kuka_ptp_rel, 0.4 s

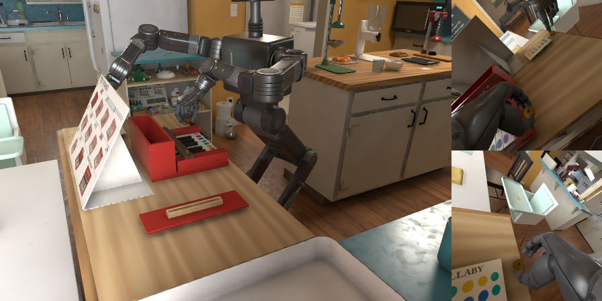R joints 109 42 -119 86 66 -80 106, 587 -340 915, 0 0 -100, 54 -84 0, 37, tips 15 21 124, 24 73 126, 6 73 125, -10 40 66, -21 39 60. L joints 93 28 -91 128 52 -82 81, 389 5 937, 0 0 -100, -93 37 0, 20, tips 15 -29 124, 21 -64 125, 4 -63 125, -10 -40 66, -22 -39 60. Torso joints 263. Base. Camera 1158 1079 1416, -61 -67 -42, -74 67 1

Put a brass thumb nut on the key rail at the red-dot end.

R: PTP_REL {A1 0.00, A2 0.03, A3 0.00, A4 0.13, A5 -0.03, A6 -0.04, A7 0.10}
R: GRIP(37.1)
L: PTP_REL {A1 2.10, A2 3.25, A3 2.87, A4 -5.21, A5 3.20, A6 -11.53, A7 11.81}
L: GRIP(5.0)
